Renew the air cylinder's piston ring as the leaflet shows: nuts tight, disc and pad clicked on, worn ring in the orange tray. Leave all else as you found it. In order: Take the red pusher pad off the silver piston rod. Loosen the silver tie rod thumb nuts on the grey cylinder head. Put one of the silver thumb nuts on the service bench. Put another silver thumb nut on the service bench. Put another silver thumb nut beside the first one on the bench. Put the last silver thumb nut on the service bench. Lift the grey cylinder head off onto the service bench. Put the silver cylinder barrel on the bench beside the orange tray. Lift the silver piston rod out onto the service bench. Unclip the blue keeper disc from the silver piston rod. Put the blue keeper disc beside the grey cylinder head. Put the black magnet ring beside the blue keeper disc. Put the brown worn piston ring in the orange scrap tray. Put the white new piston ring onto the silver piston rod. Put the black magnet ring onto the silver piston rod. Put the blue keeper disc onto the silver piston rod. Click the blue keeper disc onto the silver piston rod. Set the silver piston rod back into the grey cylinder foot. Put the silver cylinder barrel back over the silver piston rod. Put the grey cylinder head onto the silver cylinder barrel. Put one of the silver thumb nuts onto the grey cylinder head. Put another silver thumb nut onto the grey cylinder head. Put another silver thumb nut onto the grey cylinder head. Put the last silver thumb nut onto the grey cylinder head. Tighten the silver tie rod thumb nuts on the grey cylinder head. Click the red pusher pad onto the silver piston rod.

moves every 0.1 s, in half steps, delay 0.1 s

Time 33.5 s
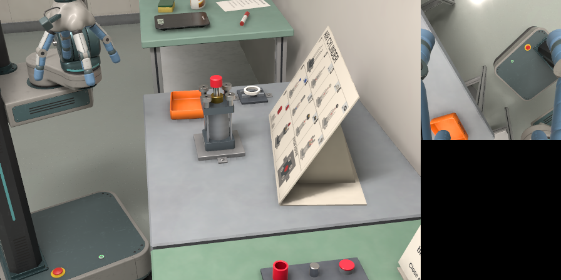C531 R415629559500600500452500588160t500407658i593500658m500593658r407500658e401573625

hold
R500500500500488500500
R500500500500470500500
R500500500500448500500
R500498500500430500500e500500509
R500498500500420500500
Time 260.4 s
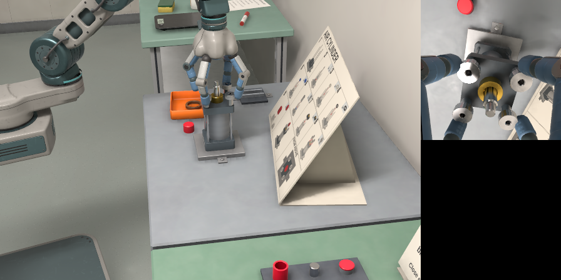C531 R496651566500600500585500448097t500442657i556500657m500558658r439500658e437594597

R498500496500568500500t500494500i506500500m500502500r499500500
R499500498500518500500t500489500i510500500m500507500r492500500
R500500500500464500500i511500500
R500500500500430500500t500496500i505500500
R500500500500446500500
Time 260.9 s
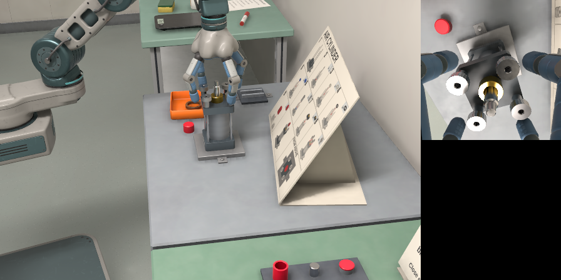C531 R496651566500600500561500420107t500437657i562500658m500562658r438500658e438594596

hold
R501500502
R498500501500500500500
hold
R500500500
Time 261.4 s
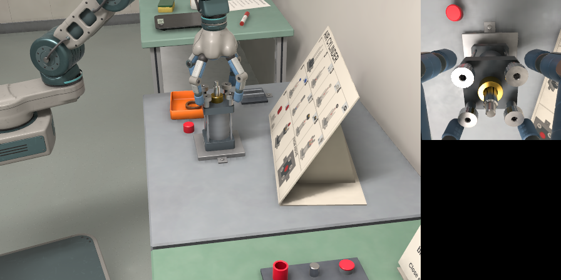C531 R496651566500600500578500437109t500435657i564500657m500564658r436500658e437594597

R500500500500478500500t500512500i488500500m500489500r512500500
R500500500500440500500
R500498500500430500500t500512500i488500500m500489500r512500500
R501498502500456500500t500501500i498500500m500498500r502500500
R500500500500506500500t500501499i496500499m500496499r505500499
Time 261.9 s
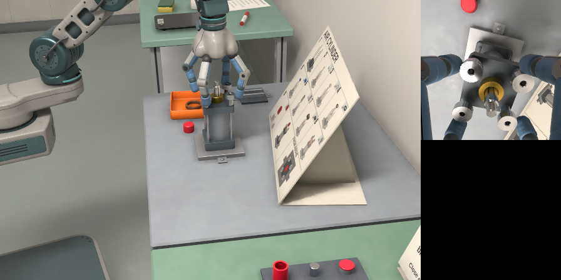C531 R496651566500600500594500466092t500445658i555500658m500556658r444500658e436594597

R500500500500560500500t500505499i490500498m500490498r511500498
R502500499500594500500t500504499i494500499m500494499r506500499
R500500500500608500500t500503500i498500500m500498500r503500500
R498500496500586500500t500499500i501500500m500500501r501500500
R498500496500542500500t500492500i508500500m500505500r494500500
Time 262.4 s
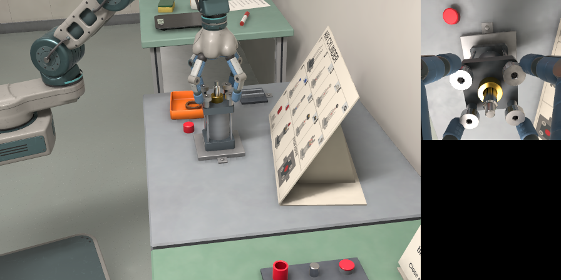C531 R496651566500600500566500425098t500443657i557500657m500560657r440500657e438594596

R500500500500488500500r493500500
R501500502500442500500t500495500i507500500m500505499r496500500
R500500500500414500500t500512500i488500500m500489500r512500500
R500500500500402500500t500513500i488500500m500488500r512500500
R500500500500420500500t500507500i488500500m500488500r506500500
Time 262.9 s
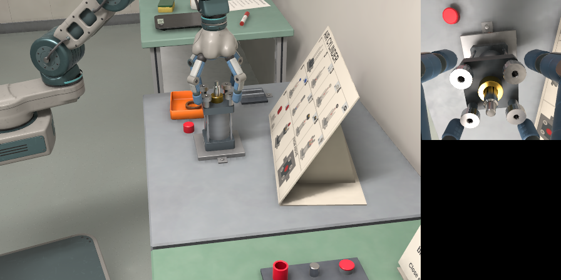C531 R496651566500600500578500438106t500438657i562500658m500563657r437500658e437594597

R500500500500456500500t500501500i499500500m500498500
R500500500500506500500t500503499i494500499m500494499r508500499e508500498
R500500500500560500500t500514498i482500497m500482497r521500497
R500500500500594500500t500513498i484500497m500483497r518500497
R498500501500608500500t500508500i491500499m500491499r512500499
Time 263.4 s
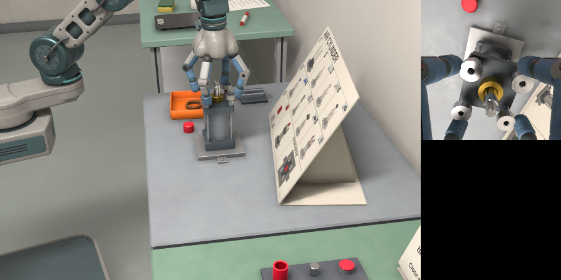C531 R496651566500600500589500455094t500443657i555500658m500556658r442500658e437595597

R499500498500588500500t500498500i502500500m500500499r501500500
R499500498500542500500t500492501i507500500m500505500r494500500
R500500500500490500500t500488500i511500500m500509500r490500500
R500500500500442500500t500494500i508500500m500507500r493500500
R500500500500412500500t500511500i488500500m500488500r511500500
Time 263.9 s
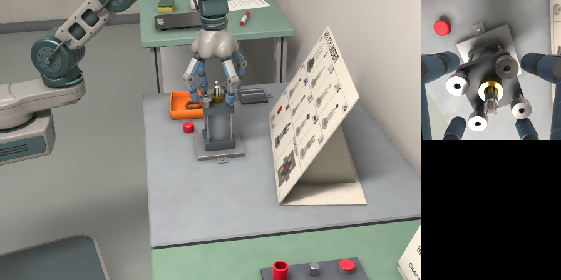C531 R496651566500600500556500417105t500438658i561500658m500561658r439500658e439594596

R499498503500402500500t500512500i488500500m500488500r512500500
R499500503500420500500t500512500m500488500
R500500500500456500500t500500499i499500499m500497499r503500499
R502500499500506500500t500501499i496500499m500494499r508500499
R500500500500560500500t500512498i482500497m500482497r519500497
